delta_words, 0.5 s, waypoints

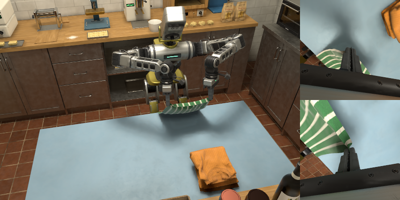R 77 896 1106, 4 98 -22, -9 -21 -97, 3. L 321 896 1151, 4 97 -22, -56 -16 -82, 2. Base. Camera 1932, -2 62 79, 100 2 0

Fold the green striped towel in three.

R right 5 down 27 near 26 tipaway 1 tipleft 1 open 2 L right 5 down 28 near 27 tipaway 0 open 1 B500500500
